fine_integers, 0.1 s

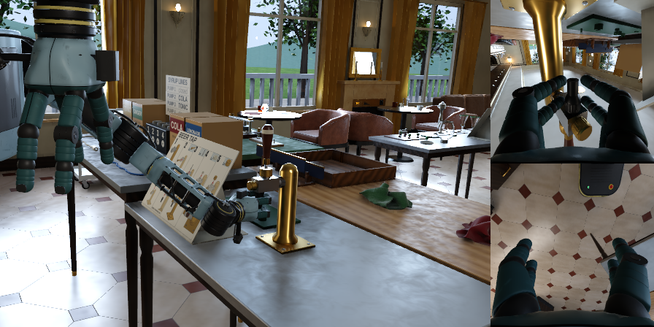R 372 -300 419, 0 0 -100, 0 100 0, 112, tips 19 -66 131, 19 66 131, -19 66 131, -19 -66 131. L 572 507 141, 43 90 -7, -90 43 1, 18, tips 19 19 130, 19 -15 128, -19 -19 130, -19 22 132. Base. Camera 582 -811 544, -4 98 -22, 100 5 4
37242,-30033,41947,-8,-31390,2,11170,1858,-6586,13115,1857,6572,13120,-1857,6571,13121,-1857,-6570,13121,57151,50674,14108,-9126,14512,8572,1838,1889,1912,13002,1857,-1546,12849,-1857,-1890,12990,-1857,2191,13206,0,0,0

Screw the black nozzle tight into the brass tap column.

37228,-30039,41947,-8,-31405,10,11170,1858,-6583,13116,1857,6567,13123,-1857,6567,13122,-1857,-6567,13123,56092,48398,14083,-9128,14511,8567,7142,1889,4990,13112,1857,-4862,13063,-1857,-4996,13097,-1857,5154,13109,10,25,2
